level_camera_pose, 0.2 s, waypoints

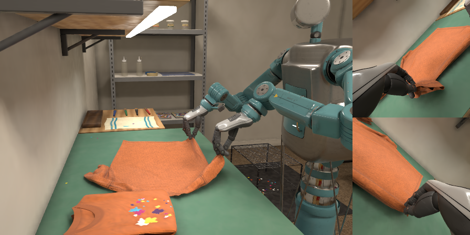R 66 377 1189, -6 100 0, -100 -6 -4, 0, tips 16 39 125, 22 51 126, 4 45 123. L 155 327 864, -10 100 0, 99 10 6, 0, tips 16 -51 123, 20 -65 125, 5 -39 121. Base. Camera 414, 0 24 97, 100 0 0
R516594547494600500400494496000t500500500i500500500m500500500 L539582466490600500599510506000t500500500i500500500m500500500 B500500500

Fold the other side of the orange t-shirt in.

Rt504533483i497477489m501495496 L538579466490600500599510504000t502475487i500519493m499501499
